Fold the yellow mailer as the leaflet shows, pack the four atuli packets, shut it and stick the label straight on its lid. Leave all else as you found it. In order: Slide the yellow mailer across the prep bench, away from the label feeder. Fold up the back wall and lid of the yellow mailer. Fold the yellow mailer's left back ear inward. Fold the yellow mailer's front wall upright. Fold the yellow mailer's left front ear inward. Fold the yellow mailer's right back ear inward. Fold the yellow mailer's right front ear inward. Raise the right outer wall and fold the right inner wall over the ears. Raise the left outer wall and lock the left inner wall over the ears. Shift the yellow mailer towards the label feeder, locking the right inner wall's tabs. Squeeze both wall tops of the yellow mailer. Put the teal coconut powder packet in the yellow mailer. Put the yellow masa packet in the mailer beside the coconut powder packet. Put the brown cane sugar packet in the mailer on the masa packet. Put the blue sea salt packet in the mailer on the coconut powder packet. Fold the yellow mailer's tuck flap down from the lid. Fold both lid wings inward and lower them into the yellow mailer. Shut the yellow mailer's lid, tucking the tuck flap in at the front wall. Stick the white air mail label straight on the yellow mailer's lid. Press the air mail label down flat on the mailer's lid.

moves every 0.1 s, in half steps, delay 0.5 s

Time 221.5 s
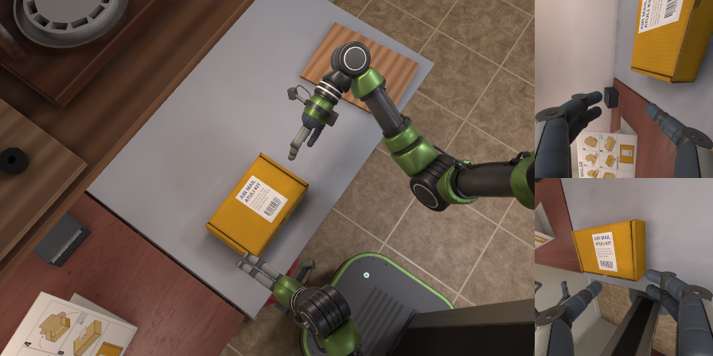C571 R520765355471587459550550571060t500461646i512538647m488538647e598755329 L492769282426542552535591476059t500539645i512463647m488462646e572754188

hold
hold
hold
hold
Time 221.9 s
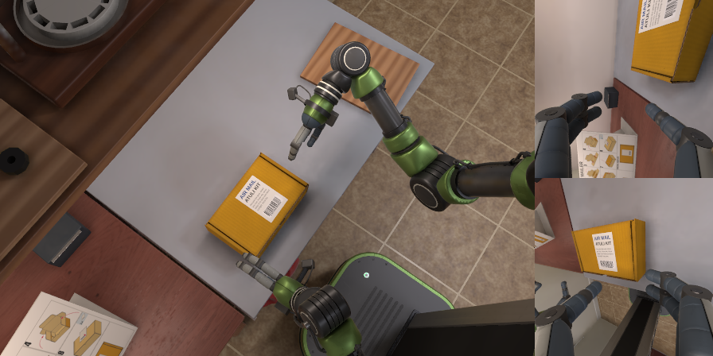C571 R520765355471587459550550571060t500461646i512538647m488538647e598755329 L492769282426542552535591476059t500539645i512463647m488462646e572754188

done
